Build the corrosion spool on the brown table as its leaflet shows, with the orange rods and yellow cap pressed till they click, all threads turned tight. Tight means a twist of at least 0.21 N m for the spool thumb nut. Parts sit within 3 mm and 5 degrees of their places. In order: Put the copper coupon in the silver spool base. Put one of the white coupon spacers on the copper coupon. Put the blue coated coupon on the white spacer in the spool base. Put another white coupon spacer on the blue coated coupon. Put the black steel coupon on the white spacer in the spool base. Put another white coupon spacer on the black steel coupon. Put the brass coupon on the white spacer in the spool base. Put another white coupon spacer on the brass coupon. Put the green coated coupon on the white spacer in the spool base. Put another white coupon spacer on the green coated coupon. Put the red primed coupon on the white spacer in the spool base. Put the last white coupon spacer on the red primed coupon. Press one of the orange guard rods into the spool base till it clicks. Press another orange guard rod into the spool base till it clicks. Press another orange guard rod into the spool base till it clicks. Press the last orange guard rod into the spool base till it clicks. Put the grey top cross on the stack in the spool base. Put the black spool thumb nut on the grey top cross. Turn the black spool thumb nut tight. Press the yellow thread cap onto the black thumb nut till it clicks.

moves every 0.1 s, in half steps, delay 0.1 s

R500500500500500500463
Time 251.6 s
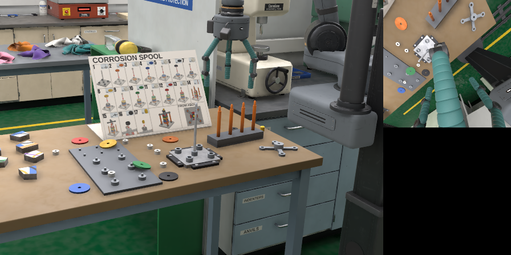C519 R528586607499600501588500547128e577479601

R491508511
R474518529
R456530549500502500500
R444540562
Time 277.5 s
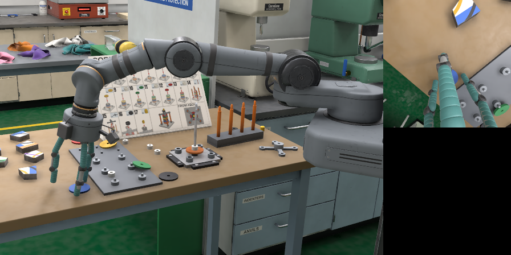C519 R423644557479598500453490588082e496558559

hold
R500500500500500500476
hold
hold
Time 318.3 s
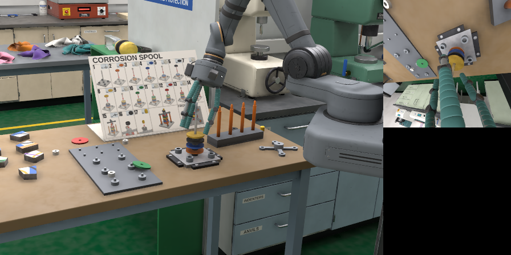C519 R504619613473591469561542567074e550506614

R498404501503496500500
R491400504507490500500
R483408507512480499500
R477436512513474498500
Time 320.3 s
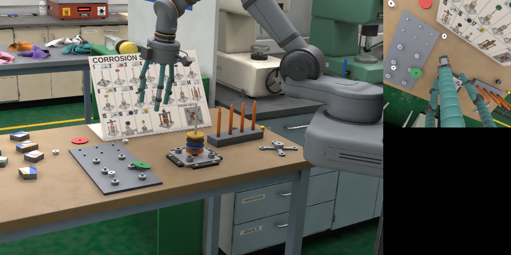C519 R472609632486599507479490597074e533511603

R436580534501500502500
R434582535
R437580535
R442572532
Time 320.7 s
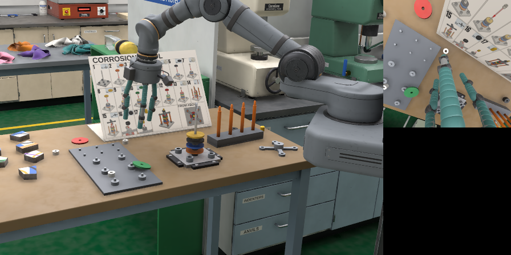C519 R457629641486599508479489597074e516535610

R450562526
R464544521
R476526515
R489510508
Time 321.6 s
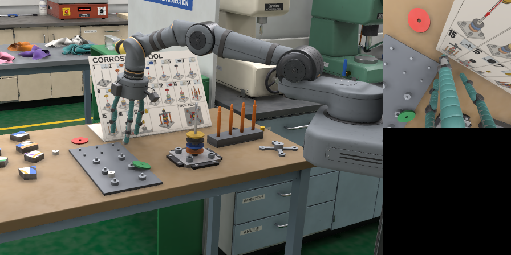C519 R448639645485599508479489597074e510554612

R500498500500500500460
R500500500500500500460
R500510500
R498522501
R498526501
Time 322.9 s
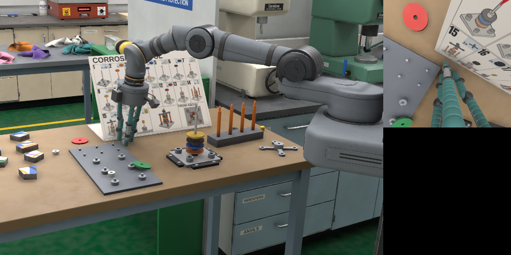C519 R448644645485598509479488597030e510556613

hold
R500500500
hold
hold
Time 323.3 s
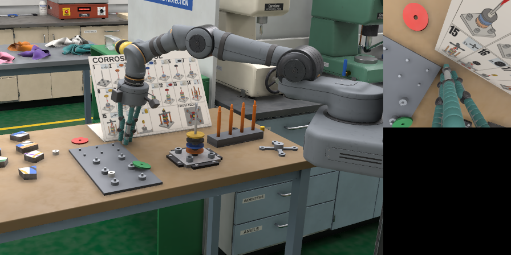C519 R448644645485598509479488597019e510556613

hold
hold
hold
R505488497
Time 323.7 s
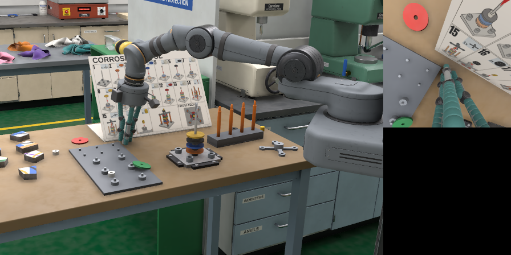C519 R448644645485598509479488597018e510556613

R517464493499500498500
R539444482498500497500
R565436471495500493500
R581434462496500491500
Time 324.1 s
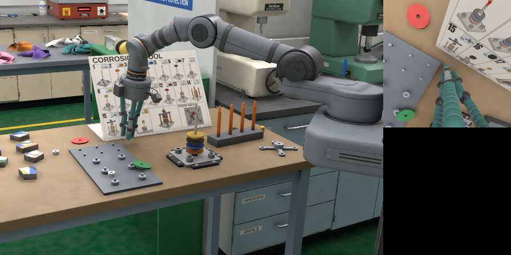C519 R454636642485599508479489597018e515539611

R587432460496500491500
R587434457496500491500
R587434457495500489500
R586434458495500489500
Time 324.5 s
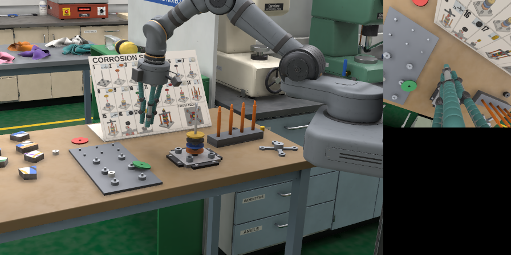C519 R469623635489599506478491597018e524522608

R584434460495500489500
R584432460493500490500
R586432458493500490500
R578438461495500489500
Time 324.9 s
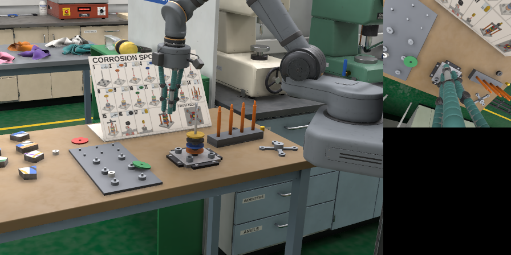C519 R490607625494600503478496598018e543504600

R567448467496500491500
R547464476497500492500
R528478487
R514490495
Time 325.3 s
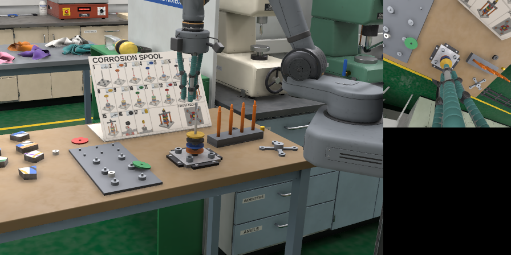C519 R502597618499600501478499598018e552499595

hold
R500500500499500498500
hold
R500500500
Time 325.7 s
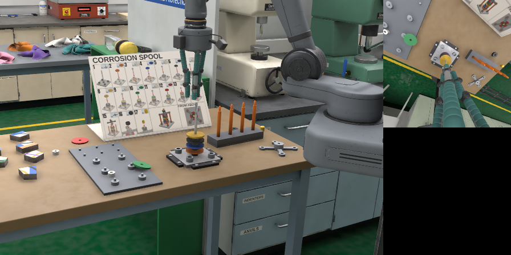C519 R503596618500600500478500598018e552499595

hold
hold
hold
R507500495503500508500
R514500492508500514500
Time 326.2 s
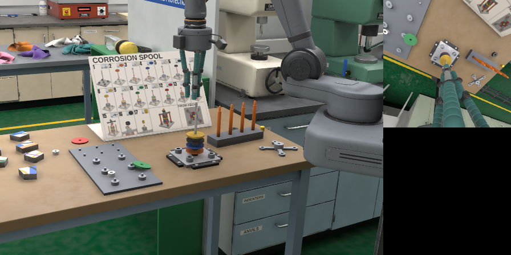C519 R504597618498600501478499598018e554498595

R517500493509500516500
R513500493507500513500
R508504497503500508500
R503506498502500503500
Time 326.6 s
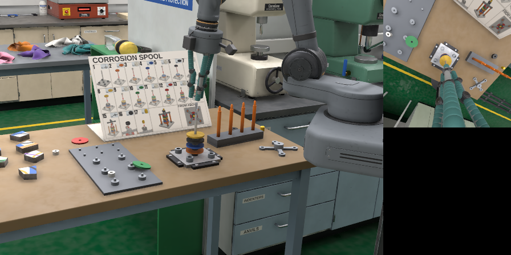C519 R506597616489599506478492597018e561496591

R502506499
R500506500
R500506500
R500508500
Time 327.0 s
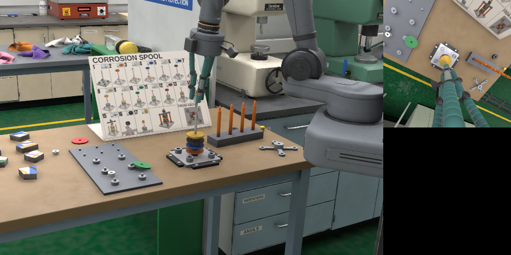C519 R507598616488599507478491597018e562496591

R500510500
R500516500
R500530500
R500544500
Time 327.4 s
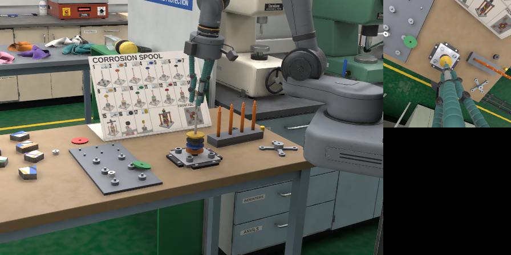C519 R507601616488599507478491597018e561496591

R500544500
R500532500
R500516500
hold
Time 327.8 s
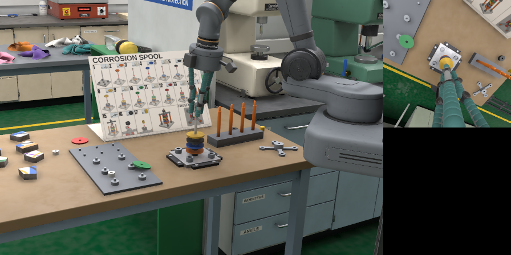C519 R506609616488599506478491597018e556497593

hold
hold
R500504500497500495506
R500510500495500489500
R498522501495500489500
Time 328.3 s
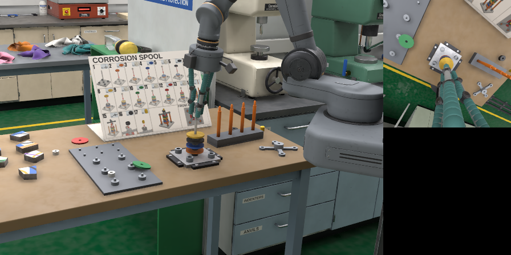C519 R506610616490599505478493597018e553499595

R498536501496500491500
R501546502
R501552502
R500544500
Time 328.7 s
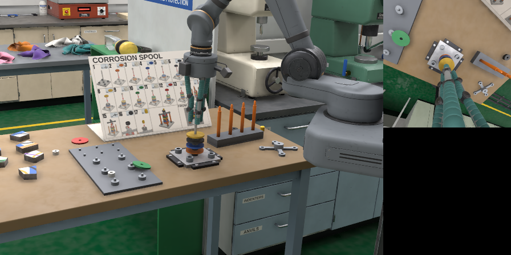C519 R506618616496600502478497597018e545503598

R501530502
R500514500
hold
hold
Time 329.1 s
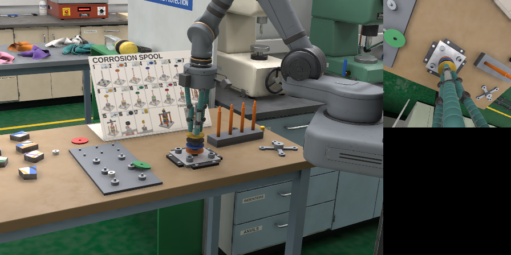C519 R506624616496600502478497597018e543504599

R500498500500500500540
R500498500500500500540
R500498500500502500540
R500494500500500500540
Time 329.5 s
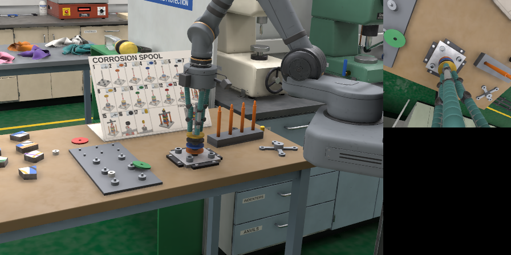C519 R506623616496600502478497597026e543504599

R500474500
R500448500
R500422500
R499406498
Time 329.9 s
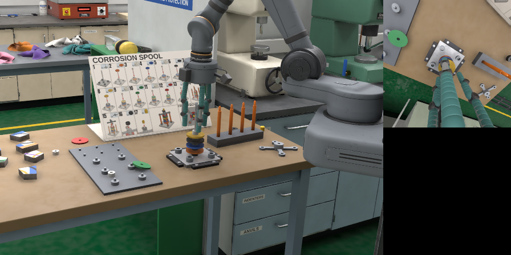C519 R506616616496600503478496597065e550500596

R490400493497502502500
R476408483494504502500
R448432468489506505500
R423462451487508509500
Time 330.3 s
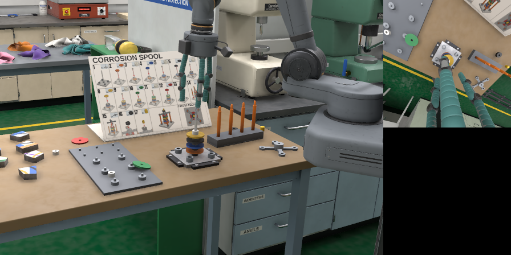C519 R503595614493600500480498598066e556497592

R420506449489508508500
R430544454492506506500
R443574465
R452588470
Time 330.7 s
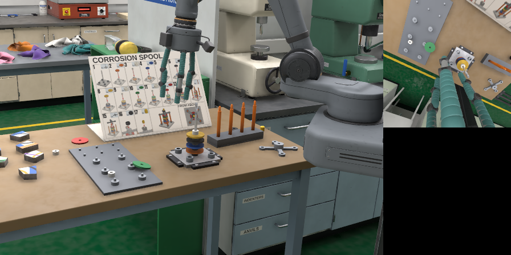C519 R489597605489599494485504599066e548500592

R455594471
R455594471
R456594473
R456592473
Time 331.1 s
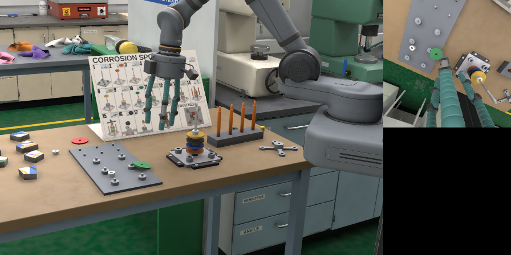C519 R479616599489599493485505599066e532508591

R461586474
R467574477
R477550485
R485530493
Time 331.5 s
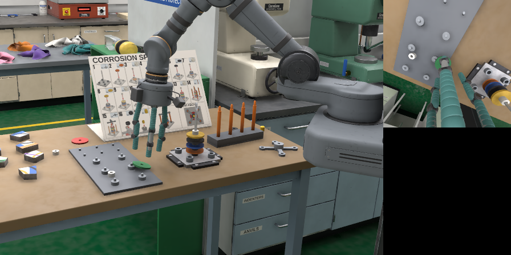C519 R470634594489599493484505599066e519519590

R493514497
hold
hold
hold
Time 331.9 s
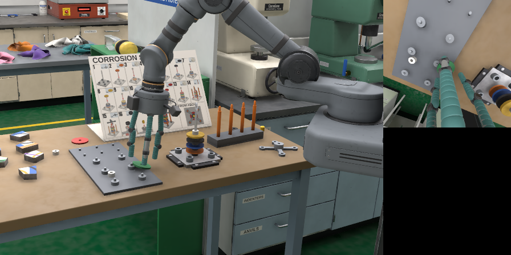C519 R468638593488599493485505599066e516522589

hold
R498512497
R495522493
R494526495
R493520497
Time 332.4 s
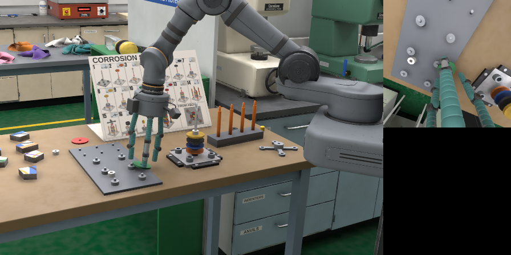C519 R468640592488599493484505599066e515523589

R497512500
hold
hold
R500500500500500500482
hold
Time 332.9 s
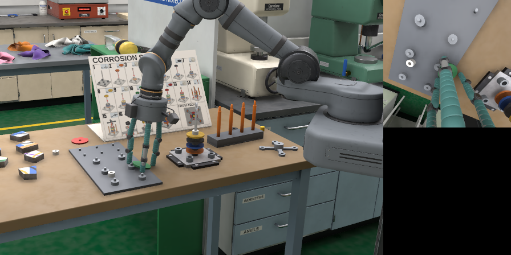C519 R467643592488599493484505599066e514525589

hold
hold
hold
hold
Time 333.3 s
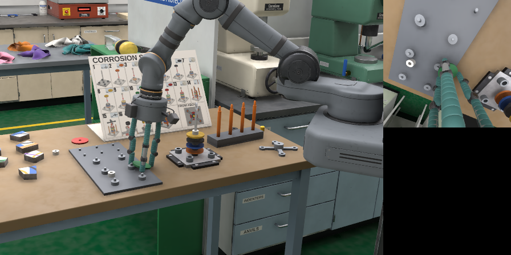C519 R467643592488599493484505599052e513526589

R500496500500500500494
R501472502
R504444502
R512418506502500499500
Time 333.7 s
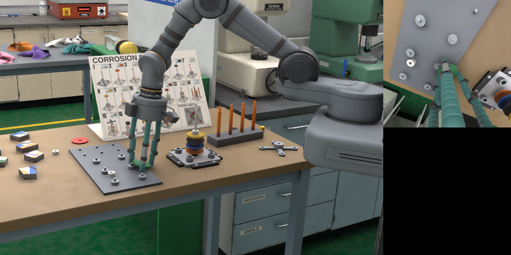C519 R467641592488599493484505599052e515524589

R522404514504500495500
R535404524505500489500
R546412533505500487500
R557422543508500484500
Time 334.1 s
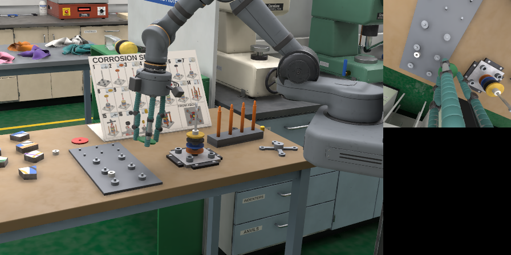C519 R471622595490599495484503599052e524513588

R568430547509500481500
R573438551509500479500
R573444551509500479500
R564452545509500481500
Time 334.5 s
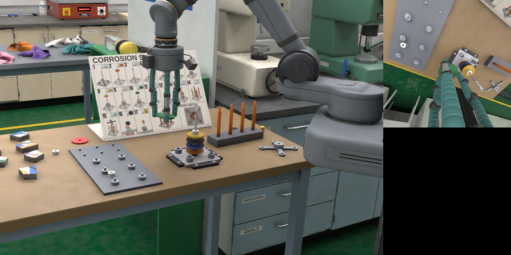C519 R487605606504600502485498599051e536505589

R551462537507500485500
R533476523505500489500
R517488513
R506496505
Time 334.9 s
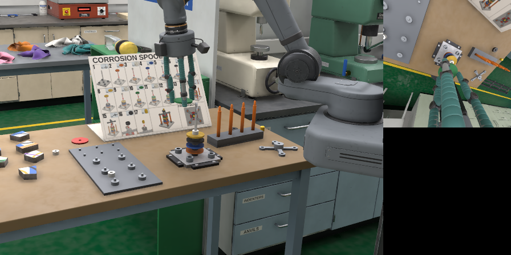C519 R497598612512599506484496599052e539503590

hold
hold
hold
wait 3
R520500508
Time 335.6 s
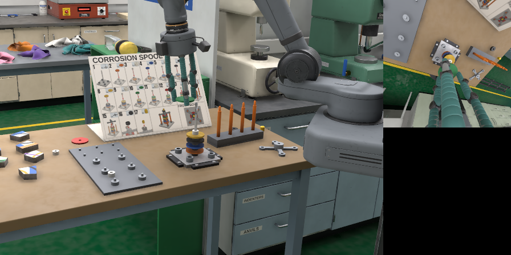C519 R497598613513599506484496599052e539503590

R538502515
R539502516
R531502512
R520504508
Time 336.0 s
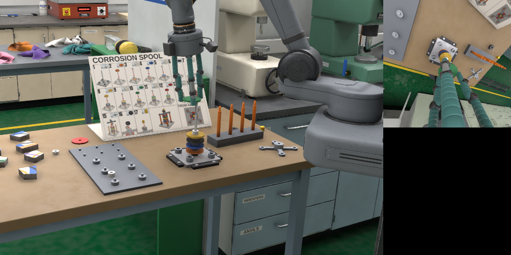C519 R503598615512599506484496599052e544501591

R510506503
R504506502
R500506500
R500506500
